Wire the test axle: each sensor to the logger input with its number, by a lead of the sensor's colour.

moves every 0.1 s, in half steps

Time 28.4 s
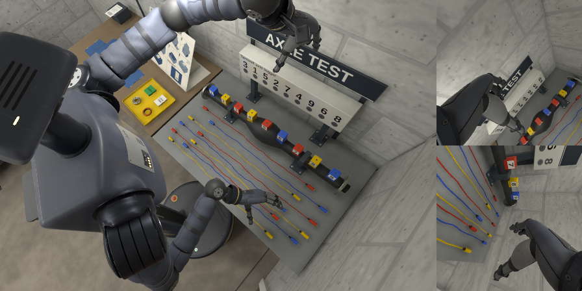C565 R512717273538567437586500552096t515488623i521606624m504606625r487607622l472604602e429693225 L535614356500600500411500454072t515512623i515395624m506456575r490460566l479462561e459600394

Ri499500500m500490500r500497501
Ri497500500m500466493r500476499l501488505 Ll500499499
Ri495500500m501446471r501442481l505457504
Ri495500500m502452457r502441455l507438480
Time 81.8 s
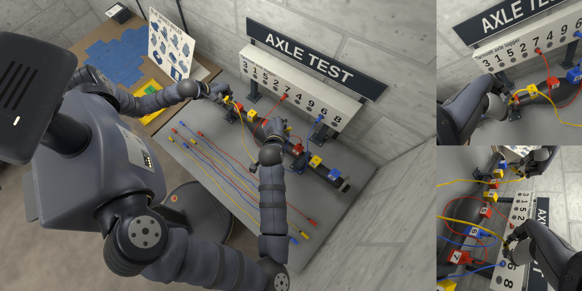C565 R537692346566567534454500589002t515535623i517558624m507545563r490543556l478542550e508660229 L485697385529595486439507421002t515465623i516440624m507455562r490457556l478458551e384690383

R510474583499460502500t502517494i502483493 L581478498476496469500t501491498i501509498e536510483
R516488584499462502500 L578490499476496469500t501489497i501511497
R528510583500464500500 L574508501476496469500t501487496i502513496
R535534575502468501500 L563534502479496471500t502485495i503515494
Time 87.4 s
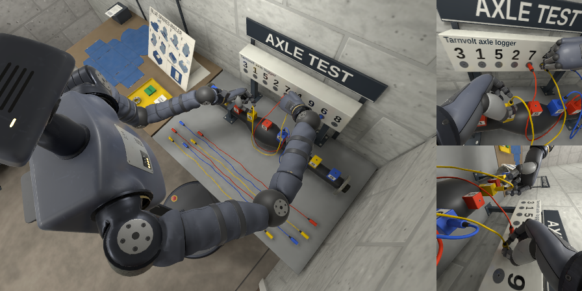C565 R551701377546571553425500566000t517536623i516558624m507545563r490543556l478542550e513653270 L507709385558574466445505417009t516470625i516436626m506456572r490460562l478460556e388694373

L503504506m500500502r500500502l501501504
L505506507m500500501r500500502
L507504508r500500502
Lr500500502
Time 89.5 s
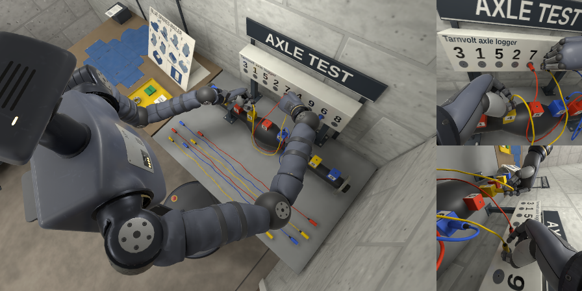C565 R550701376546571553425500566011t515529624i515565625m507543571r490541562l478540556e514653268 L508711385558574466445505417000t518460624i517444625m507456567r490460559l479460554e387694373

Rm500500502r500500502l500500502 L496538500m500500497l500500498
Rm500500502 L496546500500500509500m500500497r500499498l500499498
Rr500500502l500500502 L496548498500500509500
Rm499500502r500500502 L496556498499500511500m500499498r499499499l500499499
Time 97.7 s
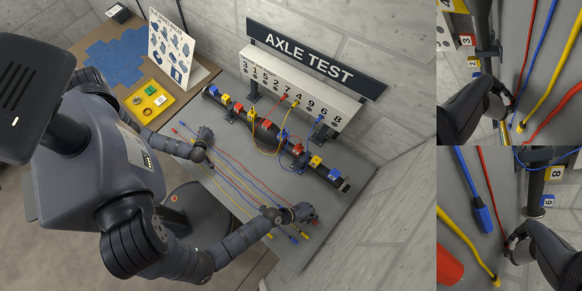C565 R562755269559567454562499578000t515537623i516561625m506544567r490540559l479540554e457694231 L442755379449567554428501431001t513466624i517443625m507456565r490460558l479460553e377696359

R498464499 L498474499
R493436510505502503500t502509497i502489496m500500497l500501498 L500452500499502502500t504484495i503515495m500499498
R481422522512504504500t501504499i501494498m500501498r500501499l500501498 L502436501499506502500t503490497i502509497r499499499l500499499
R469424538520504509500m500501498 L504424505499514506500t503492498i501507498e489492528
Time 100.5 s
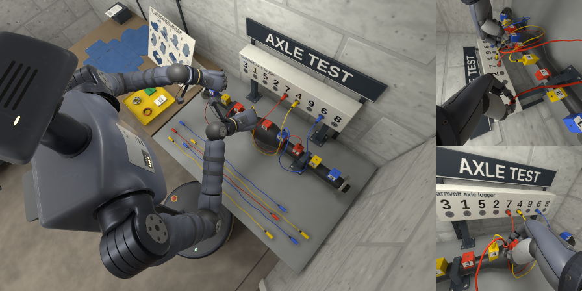C565 R502701372506584554597481518002t514536624i516560625m506545563r489543556l478542551e463693266 L479689406532568566414491551001t512466624i518444625m507455563r490457556l478458551e370673405

R460484601514510516500t501510497i501491497e537466583 L543504546496528486500
R463502598514510516500t502512496i502489496e538462577 L547522548495528488500
R469524592515508515500t501510497i501491497e532462567 L546538550496526491500
R481550565514506512500t502512496i502489497e527470539 L538546543498520495500
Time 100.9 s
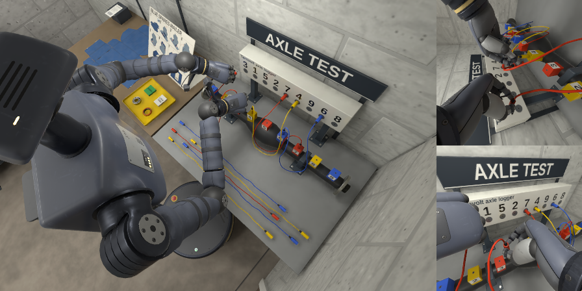C565 R494701393502578562599491509002t515536624i516560625m506545563r489543556l478542551e471686282 L489693416549567555426499567001t512466624i518443625m507455563r490457556l478458551e371665412

R493568535511504508500t502514495i502487496e526480516 L530548532499512497500
R501566512508504506500t502515495i502485495e523488503 L522540519500508500500t505484495i501515494
R504548502t502517493i502483493e520492501 L515530510500506500500t505490497i500509497
R503524499e512494499 L506516506t505492498i500507498
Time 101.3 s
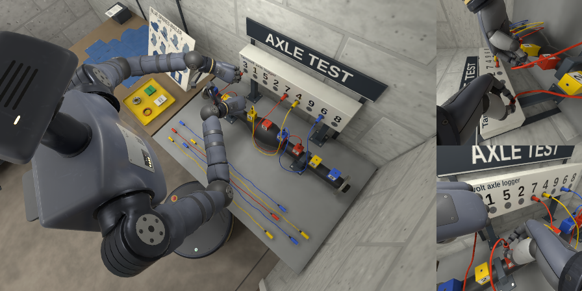C565 R493714398500574567600495506001t514536624i516560625m506545562r489543556l478542551e475682285 L495701422554567552430500572002t513466624i517443625m507455563r490457556l478458551e375663415

Rt502511496i502489496e505498498
Rt502506498i501495498 Lt502491497
R499500497 Li501508497
hold
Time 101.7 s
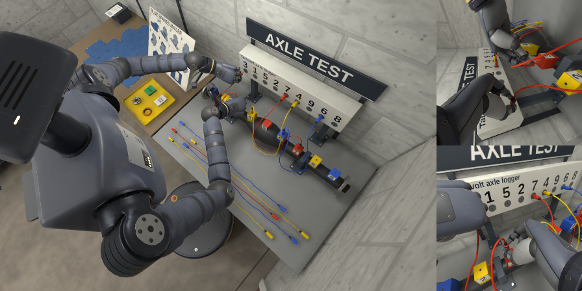C565 R493715398500575567600495506002t515536623i516560625m506545562r489543556l478542551e476682285 L495702422554567551431500572002t515466624i516442625m507455563r490457556l478458551e375663415

R501500498 Lt500492498
L501500498
L501500498
hold
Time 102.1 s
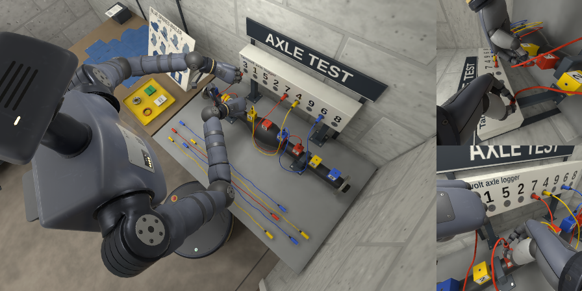C565 R493715398500575567600495506002t515536623i516561624m506545562r489543556l478542551e476682285 L495702422554567552431500572003t514467624i516443625m507455563r490457556l478458551e375664414

hold
hold
R502504496503500504500e506498494 L504494500495500504500
R501510494503500506500e512498490 L509492500494498508500
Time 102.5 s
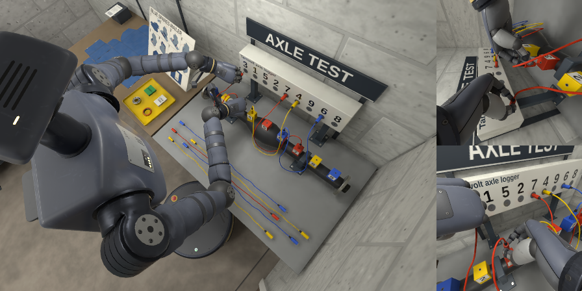C565 R493716398499574567600496506002t515536623i516561624m506545562r489543556l478542551e476682284 L495701422553569550431500572003t514467624i516443625m507455563r490457556l478458551e376663415

R503510495e514496494 L510492503
R502508496501500503500e514494499 L507498504
R501506498e513492500 L504498505
R498508499e512492502 L503500504
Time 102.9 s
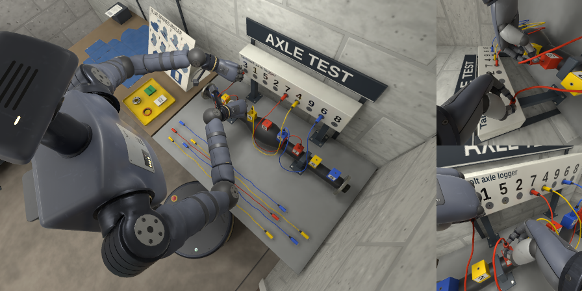C565 R493717397497573568600498506002t515536623i516561624m506545562r489543556l478542551e479681283 L497701423551570550430500572003t514467624i516443625m507455563r490457556l478458551e378663415

R498506499e512492504 L503500504
R500506500e510492503 L504500505
Re505494503 Lt500491497
hold
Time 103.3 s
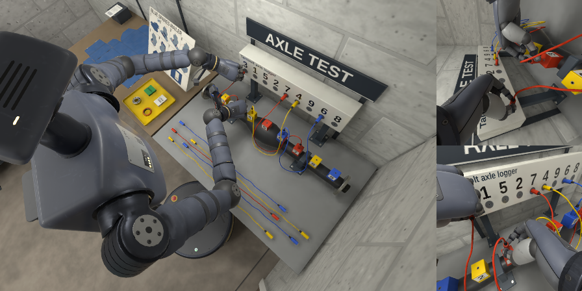C565 R493718397497573568600498506002t515536623i516561624m506545562r489543556l478542551e481679284 L497701423551570550430500572003t514467624i516443625m507455563r490457556l478458551e379663415

hold
hold
hold
hold
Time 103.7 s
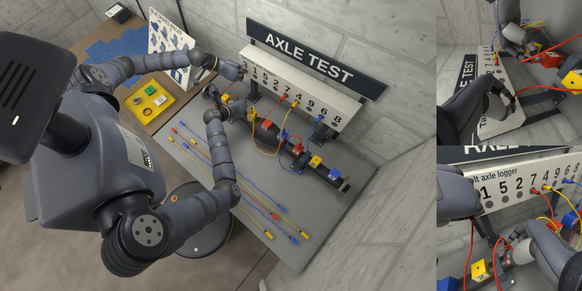C565 R493718397497573568600498506002t515536623i516561624m506545562r489543556l478542551e481679284 L497701423551570550430500572003t514467624i516443625m507455563r490457556l478458551e379663415

L501500503
hold
hold
L502500501
hold
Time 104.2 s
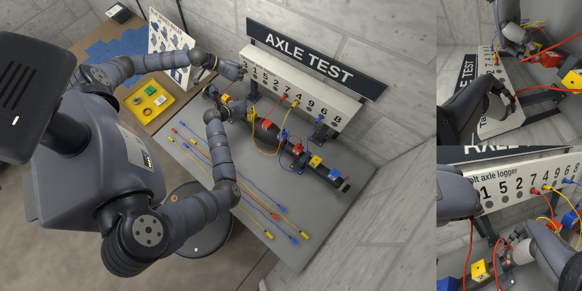C565 R493718397497573568600498506002t515536623i516561624m506545562r489543556l478542551e481679284 L497701423551570550430500572003t514467624i516443625m507455563r490457556l478458551e379663415

R500502500 Lt500489497i502510496
R502506501t500507498i501492498e505496503 L504502505t500486496i502514495
R502510501t500509498i501491498e509492505 L507502508t500488497i502511496
R504514502t500511497i501489497e510492507 L510502512t500489497i501510497
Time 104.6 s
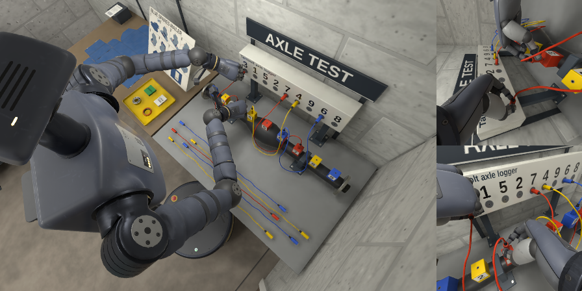C565 R493719398498573568600498506002t515536624i516560625m506545562r489543556l478542551e482678284 L498701424551570550430500571002t514467624i517443625m507455563r490457556l478458551e379663415

R504518502497500501500t500513496i502487496e507492508 L511502513t501487496i502512496
R504514502t501515494i503485494e503494506 L509504509t501484495i502514495
Rt501517493i503483493e501498503 Lt501482494i503517493
Rt501519492i503481492 Lt500480493i502519492
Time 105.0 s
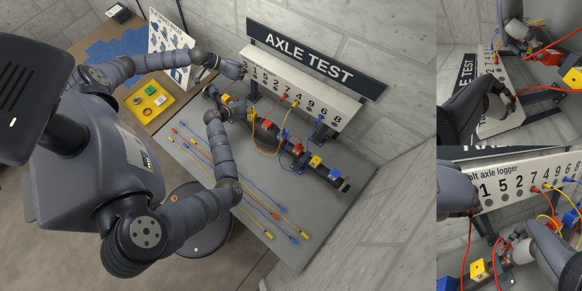C565 R493720398498573568600498506001t516536623i516559624m506545562r489543556l478542551e483677285 L498701425551570550430500572002t514466624i518443625m507455563r490457556l478458551e380663416

Lt501478492i502521491
Rt500515495i502486495 Lt501483494i503516493
R502502501500500500500t500505499i501495499 L503500504t501494498i502505498
R500496500t500499500i500501500e512492499 L496500498t500501500i500499500
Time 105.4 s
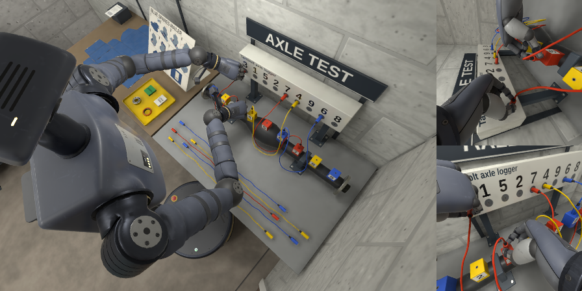C565 R493720397498573568600498506002t515536624i516560625m506545562r489543556l478542551e483677285 L498701425551570550430500571003t514467624i518443625m507455563r490457556l478458551e380663416

R499490502501500498500t500499500i500501500e518486505 L493502492503502499500t500502500i500498500
R498482504499500497500e516484508 L490504488504504497500t500503500i500497500
R498478504499500497500e509488509 L487504486505504496500
R496478503500500496500e505492507 L489504487t501502500
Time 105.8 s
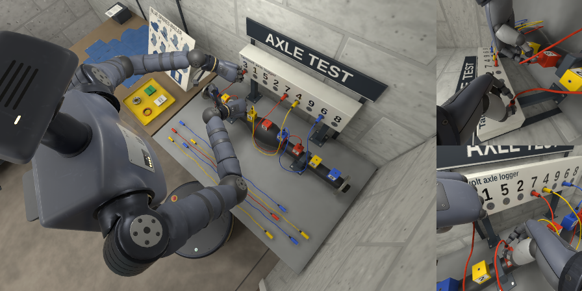C565 R493716398499574568600496506004t515534624i516561625m506545562r489543556l478542551e486675286 L496702423554567551432499573007t514470624i518439625m507455563r490457556l478458551e377663415

L493502492t501500500i500498500m500501503r500501502l500501501
Rt501498500m500500502r500499502l500499501 L499500497501500498500i499498500m500501507r500502506l501502505
Rt500497500i499501500m500497504r501496504l501497503 Li498498500m500502507r500501504l500501504
Rt499496500m500500505r500499505l501498505 L500502500m499500506l501502504
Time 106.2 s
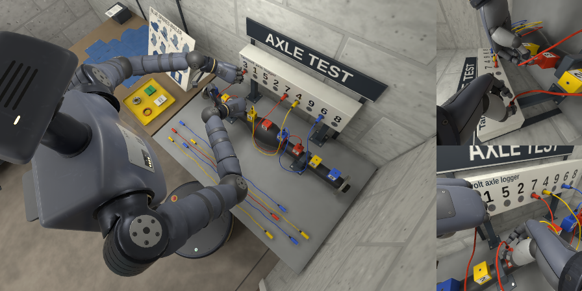C565 R493715398500574568600495506005t516532624i516562625m506543565r490541559l478539553e487674287 L496702422554567551432500573007t514470624i516437625m507457570r490459560l478460555e376663415

R500498500t499502501i499499501m500500510r500499508l501499508 Lt500496500i499503500m499500506r500501506l501501505
R504498502498500499500i500497501 L498504499t501495500
R506498506t500504500i500496500r500499504 L499506497i500504500
Rt500506500i501494500 L501506498t500496500i500504500
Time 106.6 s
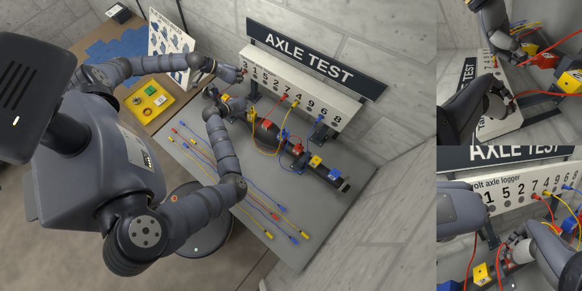C565 R494715399500574567600494506001t515535624i516559626m506544574r490540566l479539560e487674287 L496703422554567551432500573002t515466624i516441625m506457575r490460566l479461559e376664415

R502502501i501494500 L502502501t500496500i500504500
R502508496497500501500t500505500i501494500 L506498506t500501500i501505500
R502514492t500501499 L510494510i501505500
R503524495497502501500t500505498i501494498m500500499l500500499 L514494516498498499500t499498499i500501499
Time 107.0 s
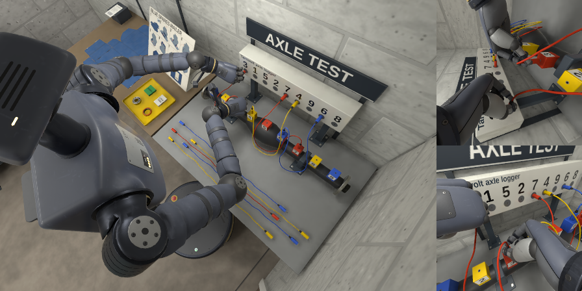C565 R494716398500575567600495506000t517538625i516555626m506544574r490540566l479539560e487674287 L496703423554567551432500573000t517466624i517446626m506457575r490460566l479461559e377663415

R505532498496502503500t499509497i501490496m500500497r500500497l500500497 L518496526499498497500t498492498i500503498m500500498r500500499l500500499
R506540501495500502500t498512496i501489495l501500497 L521498534t498487496i501507497m500500497r500500497l500500497
R508548502492500502500m500500497r500500497 L525502538502498496500t497492498i501506498m500500497
R508552502492502502500t499511496i502489496m500500497r500500497l501501497 L527502544t498494498m500500497r500500497l501500497
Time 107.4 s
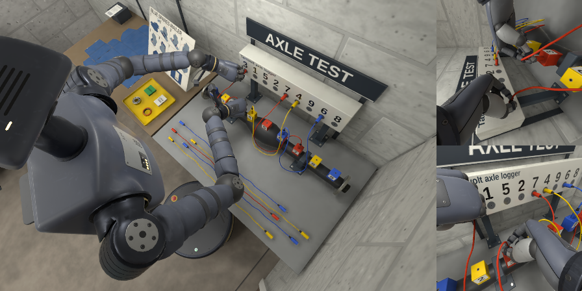C565 R494718399500575566600495506000t518539624i516555625m506544571r490540563l479539557e485674288 L497702424555567550431501573000t519462624i517443625m506457572r490460563l479461557e379663415

R510560503m500500497 L530502550m500500497r500499497l501499498
R510562503491502504500m500500497r500500497l500500498 L532504551m501500497
Rm500500497r500501497l500500498 Lt494494498i501513496m500500497r500499498l500499499
R511538501 Lt498491498i502515496m500500497r500499498l500499498
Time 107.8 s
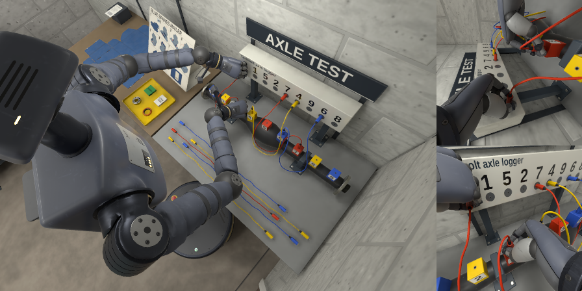C565 R494724400499577564600496506000t522540624i517550624m506544567r490540559l479540554e483675290 L501703429555567550431502573000t518461623i517442626m506456568r490459560l479460555e382663416

Ri501494498m500500497r500501498l500501498 Lt498491498i501513496m500500497r500499497
Li501514495m500500497l500499498
Lr500499498l500499498
R506508492t497508498i500495498m500501499r500501499l500501499 Lt499493497m500499498r500499498
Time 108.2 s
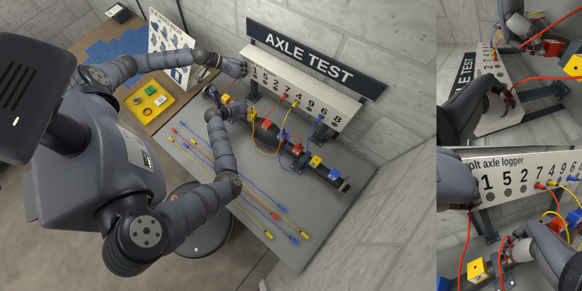C565 R494724400499577564600496506000t522540624i518551625m506544564r490541557l478541552e483675290 L501703429554567551431501573000t517460624i516441626m506456564r490458557l478458552e382663416

R506500497t499503499i500498499m500501500r500501500l501500500e507494499 L502496505501500498500
R504490502500500500500t500499500i500501500m500500501r500500501l500500501e510492503 L499500497500500500500t499495498i501511497
R504490502t500498500i500502500r500499501l500499501 L500500496497500501500t500498500i501504499
Rt500497499i500504500 Lt501500500i500499500m500501501r500500501
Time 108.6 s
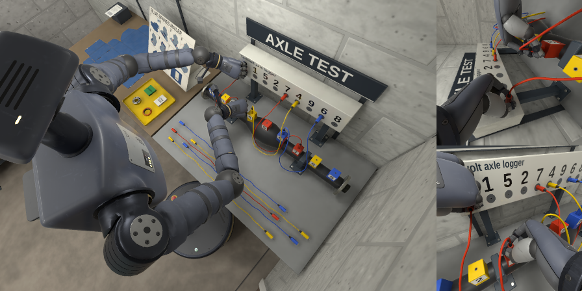C565 R495723400499577564600496506000t522537624i517553625m506544565r490541558l478541553e484674290 L501704429554568550431502573000t517461624i517442626m506455563r490458557l478458551e382663416

Rt500496499i500505500 L497498496500500500500t501502500i500496500
Rt497490500i499511501m500500502r500500502l500500502 Lt500503500i499495500
Rt495491501i498510501m500501504 Lt500504500i500495500
Rt495495501m500499506r500501504l501498503 L500500500t498508500i499494500m500500502r500500502l500502504
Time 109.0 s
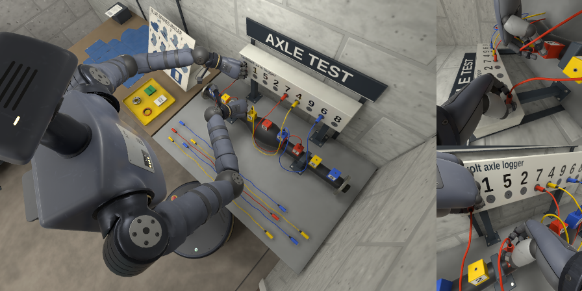C565 R495723400499577564600496506011t518528624i516564626m506545568r490541560l478540555e484674290 L501703428554567550431501573003t517465624i516436626m506456565r490458558l478458552e381663416

Rm500499505r500500504l501498503 Lt498508500i499497499m500500507l500501503
Rt498500500m500499504l501499503 Lr500502506l501503504
Lm500500503l501502503
Rm500500502r500500502l500500502 Lm500500502r500501504l501501503
